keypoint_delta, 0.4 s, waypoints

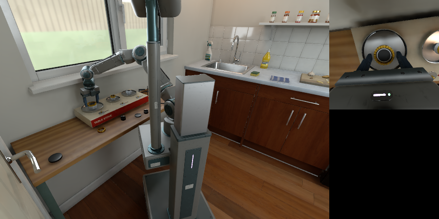R -506 494 991, -13 99 10, 66 1 75, 72. Base. Camera 605, 0 48 88, 100 0 0

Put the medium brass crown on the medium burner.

R503484495500501503500500502
